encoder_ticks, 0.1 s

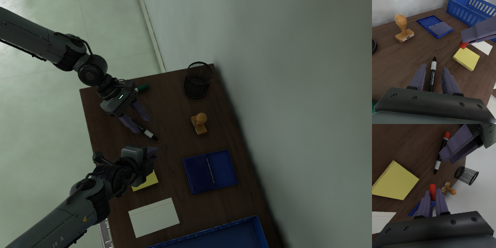R joints 14 29 -59 72 -1 -13 96, 488 -123 83, 61 40 -68, 20 75 62, 14. L joints 12 -10 8 37 -33 -15 137, 485 -8 40, 49 -62 -61, -78 -62 0, 40. Torso joints 711. Camera 354 -448 1106, 22 35 -91, 95 -28 13
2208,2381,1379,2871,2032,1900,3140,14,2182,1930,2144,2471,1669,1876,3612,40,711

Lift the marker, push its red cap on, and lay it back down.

2208,2381,1379,2870,2032,1901,3140,0,2271,1940,2144,2290,1689,1959,3572,40,711
